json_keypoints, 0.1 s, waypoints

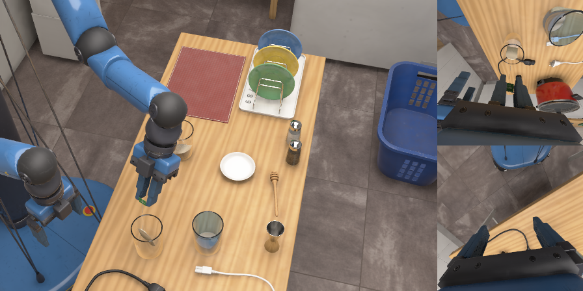R 472 -181 149, 0 0 -100, 0 100 0, 94. L 612 -35 216, 2 -42 -91, 100 3 1, 20. Camera 1133 -513 1271, -36 51 -78, 80 59 2
{"right": {"points": [472.3, -181.2, 269.1, 472.3, -238.2, 149.1, 472.3, -124.2, 149.1]}, "left": {"points": [610.5, 15.4, 324.7, 632.2, -34.7, 216.0, 592.7, -35.7, 215.8]}}

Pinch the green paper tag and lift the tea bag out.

{"right": {"points": [472.1, -181.2, 269.4, 472.1, -238.2, 149.4, 472.1, -124.2, 149.4]}, "left": {"points": [610.3, 21.7, 345.1, 630.1, -28.5, 236.4, 593.8, -29.5, 236.2]}}
